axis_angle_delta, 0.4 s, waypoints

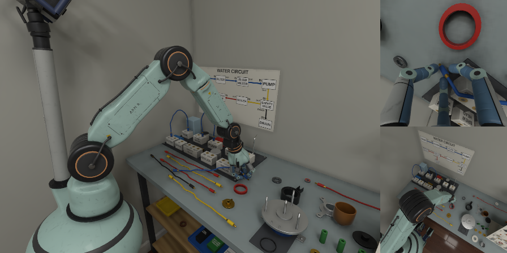R 528 -187 31, 30 -16 -94, -3 98 -18, 24, tips 0 -20 147, 17 10 146, -18 10 147. Base. Camera -154 -593 590, 62 69 -38, 73 -68 -5

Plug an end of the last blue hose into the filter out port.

position: 0.2 0.3 -0.5; rotation: -0.65 0.29 -0.70 2.2; gripper: 2.4; thumb: 0.0 0.0 0.0; index: 0.0 0.0 0.0; middle: 0.0 0.0 0.0
base: 0.0 0.0 0.0
